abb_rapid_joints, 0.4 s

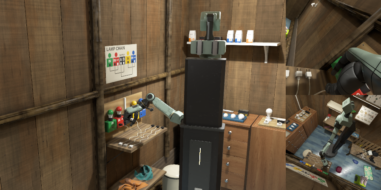R joints -71 15 102 39 -79 -55, 124 586 146, -7 30 -95, -61 74 28, 14, tips 20 33 149, 20 80 150, 8 52 89, -13 49 80. Torso joints 736. Base. Camera -1783 -185 843, 92 32 -22, 32 -95 0
MoveAbsJ [-71.1,14.6,101.6,39.4,-78.6,-54.5], vmax, fine, tool0;
g_MoveTo 14.2;
Set_thumb [20.0,32.7,148.6];
Set_index [20.5,79.8,150.4];
Set_middle [7.8,52.2,89.3];
Set_ring [-13.2,48.8,79.7];
Set_torso [735.8];
Set_base [0.0,0.0,0.0];

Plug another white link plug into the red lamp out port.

MoveAbsJ [-71.5,13.1,99.6,38.9,-75.6,-38.7], vmax, fine, tool0;
g_MoveTo 14.0;
Set_thumb [19.9,32.8,148.6];
Set_index [19.9,78.8,150.3];
Set_middle [7.7,52.3,89.6];
Set_ring [-13.3,48.8,79.8];
